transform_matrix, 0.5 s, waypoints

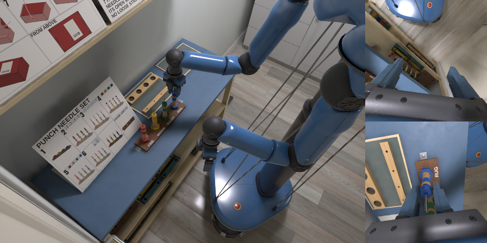R 489 -206 134, 0 0 -100, -84 54 0, 30. L 353 161 183, 0 0 -100, 0 100 0, 94. Base. Camera 472 628 1143, -2 -55 -84, -100 -1 3
right matrix: -0.537 -0.843 0.001 0.489 -0.843 0.537 0.003 -0.206 -0.003 0.000 -1.000 0.134; gripper: 0.030
left matrix: -1.000 0.000 0.000 0.353 0.000 1.000 0.000 0.161 0.000 0.000 -1.000 0.183; gripper: 0.094
base: 0.000 0.000 0.000

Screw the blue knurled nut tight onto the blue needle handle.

right matrix: 0.505 -0.863 -0.003 0.488 -0.863 -0.505 0.003 -0.206 -0.004 0.001 -1.000 0.133
